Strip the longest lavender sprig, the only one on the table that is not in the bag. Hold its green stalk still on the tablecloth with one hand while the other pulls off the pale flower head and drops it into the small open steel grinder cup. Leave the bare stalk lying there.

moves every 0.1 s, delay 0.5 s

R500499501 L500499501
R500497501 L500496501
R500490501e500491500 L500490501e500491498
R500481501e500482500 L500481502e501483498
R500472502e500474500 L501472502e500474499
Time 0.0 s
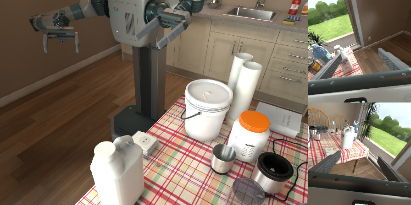C537 R393602489528526408406487468128e314602607 L496573441429541443440506579128e605517531

R501468502e499470499 L501468502e497467502
R500468502e499470499 L501467501e495466502
R500470501e499471499 L500470501e497470500
R500473501e500474500 L500473501e500475498
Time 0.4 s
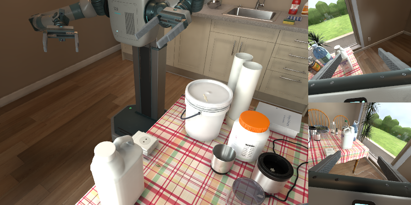C537 R393600489528527408406487468128e314601607 L496571440429541443440506579128e604515532

R501477501e501477501 L500477501e504481495
R501483501e501483502 L500484502e506488493
hold
hold
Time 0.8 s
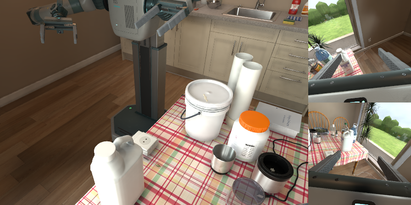C537 R393589489528527408406487468128e314591607 L496560441429541443440506579128e604505533

L500498501
L500498501
hold
R500499502
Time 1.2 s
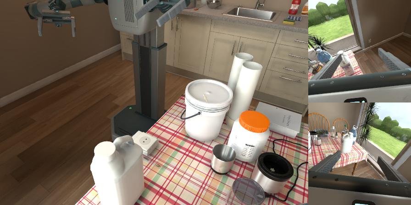C537 R393582489528527408406487468128e314583607 L496553441429541443440506579128e604497532

L505500497500499501496
L514504488502496502500
L525510477503492503493
L535516466505489504500
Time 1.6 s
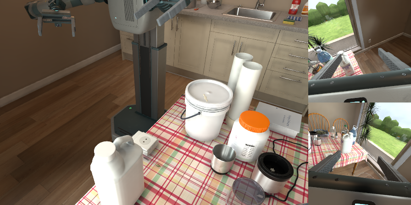C537 R393582489528527408406487468128e314582607 L496553440429541443440506579128e605496531

L540521459505486505493
L542525455506484506500e517539483
L540529454506483506492e521552479
L537533454506482506500e521561475
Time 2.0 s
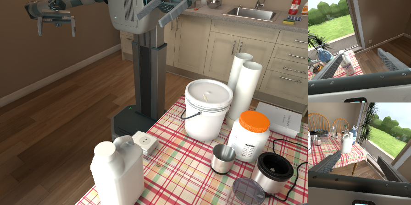C537 R393582489528527408406487468128e314582607 L499554438430540441437504578118e605497531

L534537455505481506491e518567472
L528541456505479506500e513569468
L523544458504478506491
L517547460504478506500
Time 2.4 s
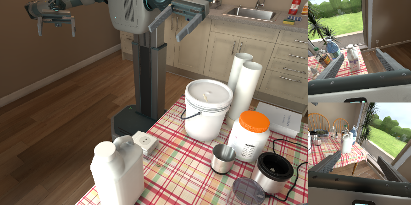C537 R393582489528527408406487468128e314582607 L512562423437540433425495566103e610506528

L512548463503477505491
L507550466503477504500
L503551470502477504490
L499552473502477503500
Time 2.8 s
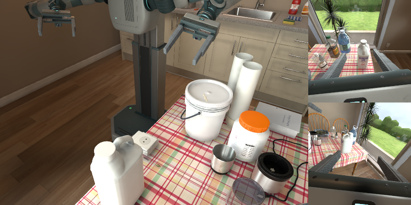C537 R393582489528527408406487468128e314582607 L524576407451541423413484547085e616527519

L495553476502477503491
L491554480502477502500
L487555484503476502491
L484555487503476501500
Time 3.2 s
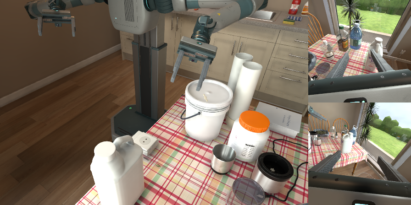C537 R393582489528527408406487468128e314582607 L528594393470542414405477522066e614545505

L482553490503476500497e444541447
L480553494503477499500
L478551497503477498500
L477551500504477498500
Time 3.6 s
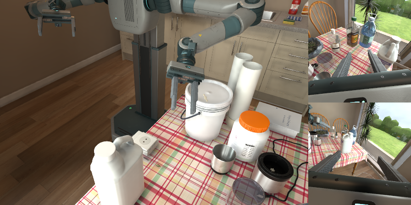C537 R393582489528527408406487468128e314582607 L527613384492544411404473495048e605556487

L476549502505477498500
L477546505506478498500
L477544508506478498500
L477541511507478497500e433532484
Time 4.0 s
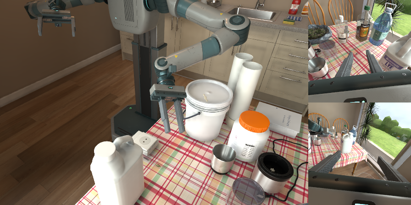C537 R393582489528527408406487468128e314582607 L520633380517548414409473468045e587570469

L478538513507478497500e433529488
L479535515508479497500
L481532517509480498500
L483529519510480498500
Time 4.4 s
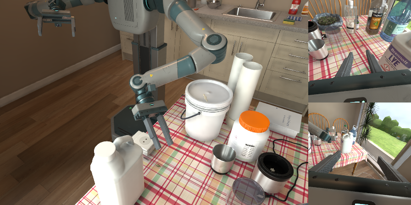C537 R393582489528527408406487468128e314582607 L512651380540552425421478443045e564585458

L486524519509481498500
L489518518508484498500
L493511514506489499500
L497505508504494500500
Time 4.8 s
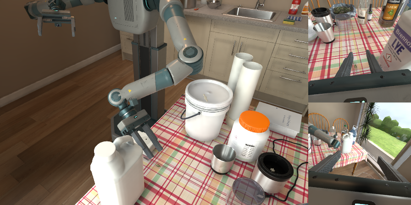C537 R393582489528527408406487468128e314582607 L505665384560556443438487422045e542596453

L499501504
hold
hold
hold
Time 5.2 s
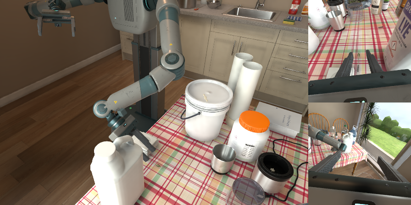C537 R393582489528527408406487468128e314582607 L500673391572560464457498410045e523603453

hold
hold
L502498501
hold
hold
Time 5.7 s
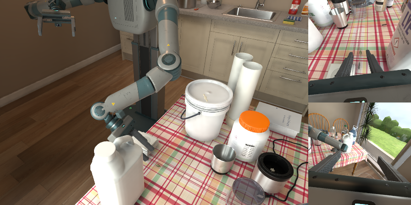C537 R393582489528527408406487468128e314582608 L499674392573561468460500408045e520604454

hold
L505507499500499500472
L509517497
L511524496500498500500
L509524497
L505519499
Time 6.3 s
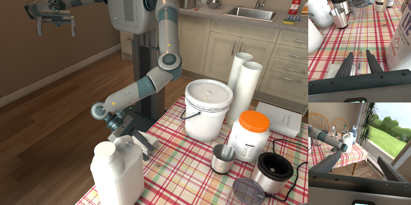C537 R393582489528527408406487468128e314582608 L499674392573561468460500408045e520604454

L503514500
hold
L501502501
hold
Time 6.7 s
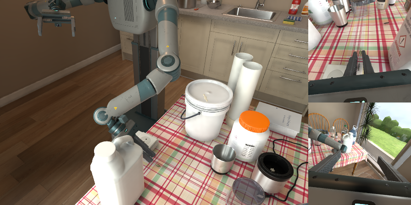C537 R393582489528527408406487468128e314582608 L502680391573561470462500408017e519606455

L500500501500500500490
hold
hold
hold
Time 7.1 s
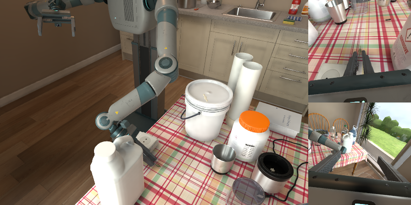C537 R393582489528527408406487468128e314582607 L503685390573561470462500408017e517608456

L501499501499500500513
hold
hold
L501500501
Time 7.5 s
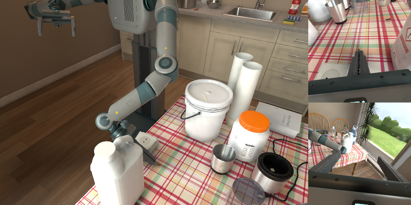C537 R393582489528527408406487468128e314582608 L503685390573561470462500408003e517608456

hold
hold
hold
L496499503500499500500
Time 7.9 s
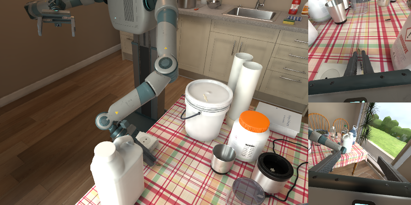C537 R393582489528527408406487468128e314582608 L503685390573561469462500408016e517608456

L491499505500498501500
L485498507500497501500
L482498508500497501500
L484498507500497500500
L489498505
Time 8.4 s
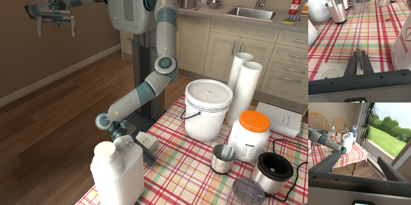C537 R393582489528527408406487468128e314582608 L503685390574560469462500408016e517608456

R501499501
L499499502
L500499501
L500499501500500500492
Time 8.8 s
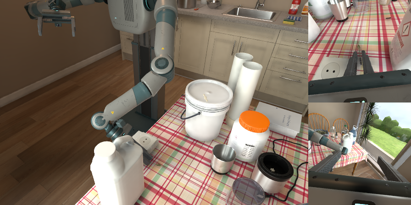C537 R393582489528527408406487468128e314582607 L498685392574561472465500406016e513609456

hold
hold
L501499501500500500497
hold
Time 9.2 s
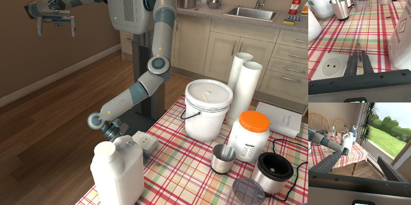C537 R393582489528527408406487468128e314582608 L496685393575561473466500406016e510609457

hold
L501496501
L500490501
L500480501
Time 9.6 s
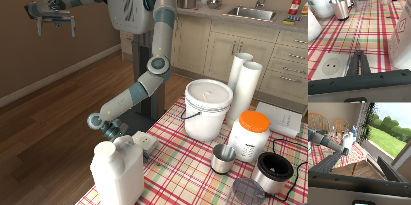C537 R393582489528527408406487468128e314582607 L496685393575561473466500406007e509609457

L501469500
L502469500
hold
L501491501
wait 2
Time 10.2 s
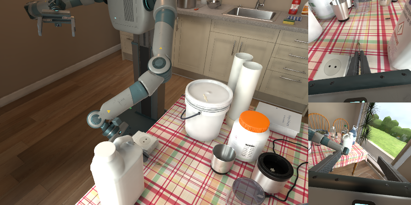C537 R393582489528527408406487468128e314582607 L496682393575561473466500406006e511608456

hold
hold
R504506490500499500494 L499500498500503499500
R508515477501497500484 L497501495500507498500
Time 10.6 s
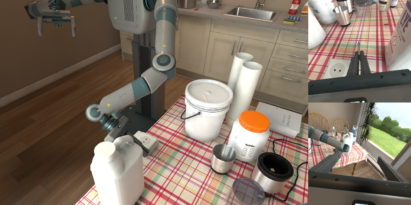C537 R393582489528527408406487468128e314582607 L496674393575561473466500406006e514605454

R513526463502495499500 L494501492499511496500
R517532455503494499488 L493501491498515495500
R520536452503493499500 L493499493498517494500e504498498
R524537453503493500487 L494497495498518494500
R528539456504493500500 L494495497498519495500
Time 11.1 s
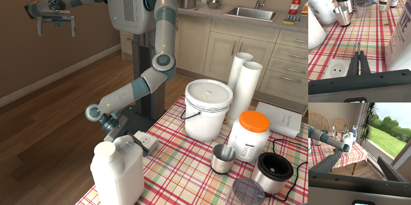C537 R393582488528526408406487468126e314583607 L496674393575561473466500406006e514605454

R531540459504493500486 L494493500498519495500
R535541462504493500500 L495491504497520495500
R538542466504493500484e524514457 L495490509497521496500
R542542471504492500500e526514458 L496489514497521496500
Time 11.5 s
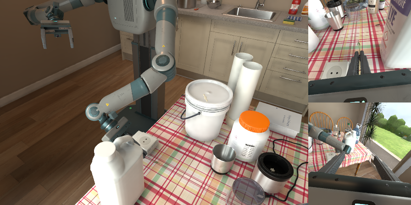C537 R398593473535529411409489461100e317588594 L493675390573556460451501413006e515605454

R545542475504492499484 L498487518498521496500
R548541481504493500500 L499486523498521497500
R551540485504493500484e528505461 L501485527498521498500
R553539491504493500500e529505463 L503486531498521499500
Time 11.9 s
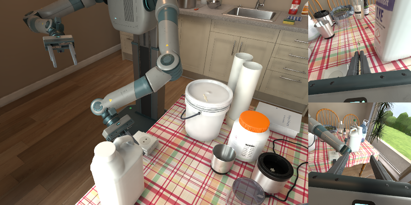C537 R409607458543533416412491452073e324592578 L491673389564550442432503427006e521603453

R554538495504493500475 L504486534499521499500
R556538500504494501500 L506488538499520499500
R556537502504495501500 L507489540500520499500
R557535504504495501500 L509491542500519500500
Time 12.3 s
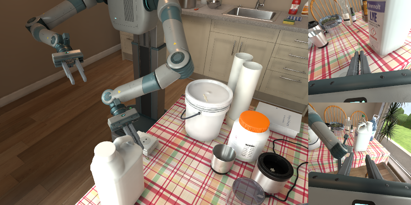C537 R424622448551536422417495444041e333597564 L490669395549545425415504447006e533600453

R556535506504495501500e539524480 L511493544501518500500
R557534507503495501500e541524482 L513497546502518501500
R557534508503496501500e542525484 L515500547503518501500
R557533507502496501500e544522484 L517505548504518501500
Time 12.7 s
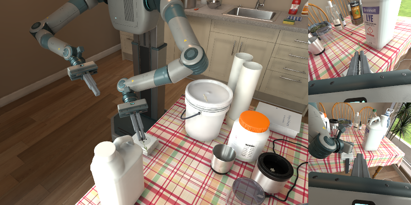C537 R443636445557540428423497437000e344601552 L491664406528544414404504471006e547596455

R557533507503496502500e545516482 L519510549505517501500
R556534504503497502500e547510480 L522516549506517501500
R555534501502497503500 L525522548507517500500
R551535497502498503500 L527529546508516500500
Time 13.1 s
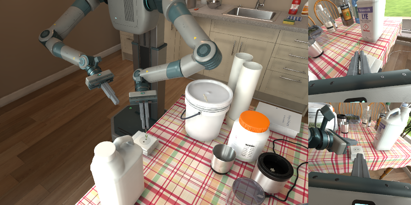C537 R464649446561544434427500432000e358610545 L495662421507545411400504494006e561592459

R547533494501498503500 L527534542509515499500
R536527492501499502500 L523533534508512499500
R526520493 L518527525506509499500
R513511495 L510516515
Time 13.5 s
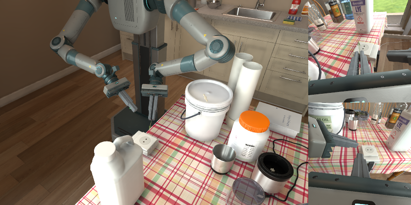C537 R484661448563547439430501428000e373616539 L501665438488550414401502516006e575588465

L505507507502502500500
R500500501500500501500
hold
hold
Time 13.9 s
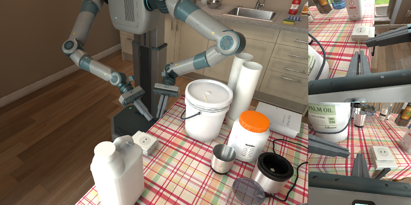C537 R501674446563550441432500427000e391619533 L511676453473558423406501533006e587585473

hold
R500498501
R500497502 L498498501
hold
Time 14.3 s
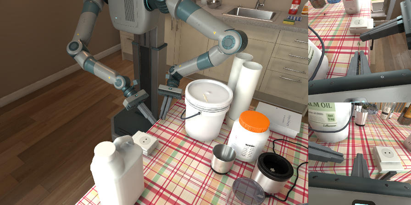C537 R505677444563551442432500427000e396619532 L513681456470560426407500537006e589584475

hold
hold
R504501498 L499502501
R509505494 L499505502
R512509492 L500508502
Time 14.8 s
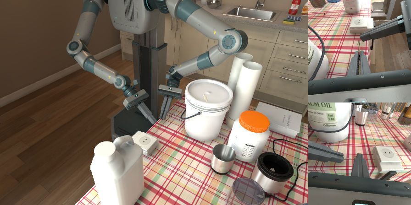C537 R505677444563551442432499426000e396619532 L513681456470561426407500537006e589584475

R511513492500500500500 L501508501
R507514496 L500506501
R503514499 L499503501
R500510501 L499501501
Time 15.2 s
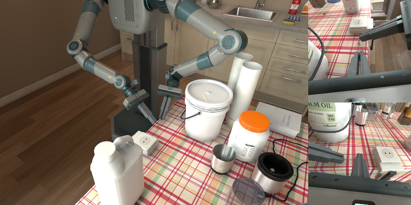C537 R505677444563551442432499426000e396619532 L513681456470561426407500537006e589584475

R499508502
hold
hold
R499501501
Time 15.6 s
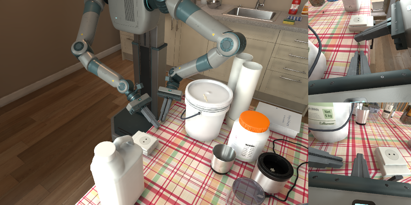C537 R509682441563551442432500426000e403619530 L513684456470561426407499538006e587586474

hold
hold
R499503501 L500499502
R499506501 L501499502
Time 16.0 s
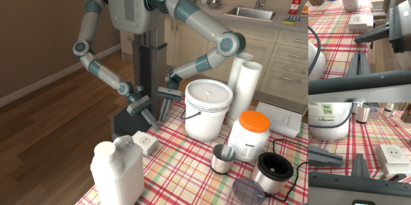C537 R509684441563551442433500426000e404620531 L513685456470561427407500538006e587587474

R498508501 L501499504
R498510501 L502500505
L503499507
L504499510
L504497512
L505494513
L504488511
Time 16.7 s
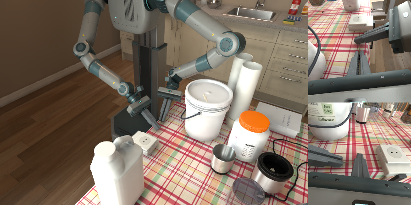C537 R509684441564550441433499426000e405621531 L513685456470561426407500538006e587587474

L501485504
L500488501
R496509501
hold
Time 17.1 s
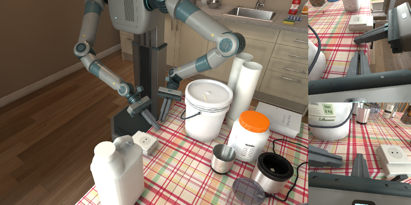C537 R510684441564549441433500426000e405621532 L513685457470560426407499537006e587587474

hold
R496508501 L501490491499496498500
R496506501 L502479481499491495500
R496505501 L504466469499486492500
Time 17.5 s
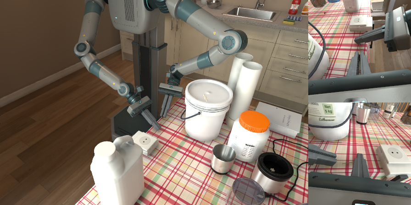C537 R510684441564549441433500426000e405621532 L514680460470561426407500537006e589585476

R496503501e501499499 L505459462499483491500
R496502501e500499499 L508455458500481491500
R496500501e500498498 L510453457500480491500
Re500497498 L513453457500479492500
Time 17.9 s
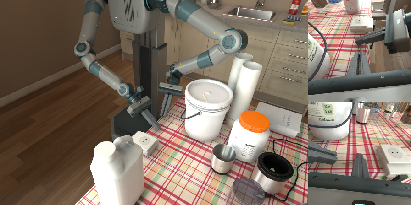C537 R510684441564549441433500426000e405621532 L515679459473561425406501535006e590585476

L515454457500479492500
L516456457501479493500
L518458457501478494500
L520461458501478496500e490482488
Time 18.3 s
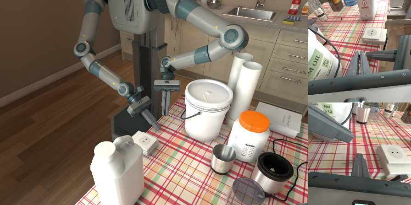C537 R510684441564550442433500426000e405621531 L517665445495562422402511515006e588580473

L523464459501478497500
L525467461501478498500
L526471463501478498500
L527476464500478499500
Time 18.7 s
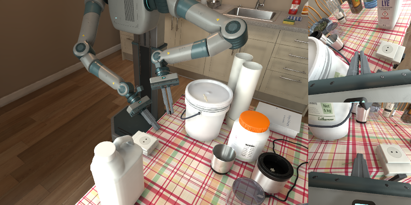C537 R509684441563551442433500426000e405621531 L522649429520563425402520491006e586574469

L529480466499478500500
L530486468498478501500
L532492471497478502500
L533499473496479502500
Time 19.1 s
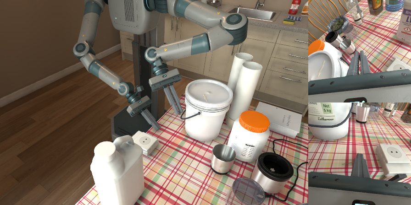C537 R509684441563551442432500426000e404621531 L531637414541563434409524466006e583568465

L534504475495479503500
L535511478494479503500
L536516481494479503500
L537524484493480503500
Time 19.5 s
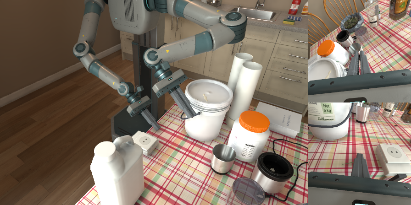C537 R509684441563551442432500426000e404621531 L541631402557563448422523442006e580566463

L538529487492480503500
L538536490490481503500e491512496
L536539493490482502500
L530535497492486501500
